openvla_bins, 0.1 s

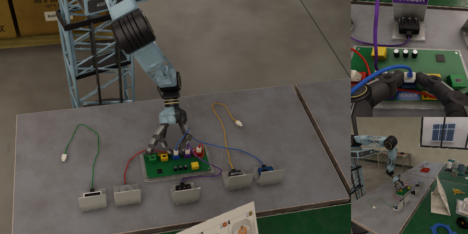R 1 133 1930, 8 100 -2, -98 8 -16, 15, tips 0 -20 175, 30 110 169, 0 18 177, -30 110 169. Camera 1569, 4 -67 -74

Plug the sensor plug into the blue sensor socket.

128 128 128 128 128 128 43 128 127 128 128 133 124 128 128 128 128 129 128
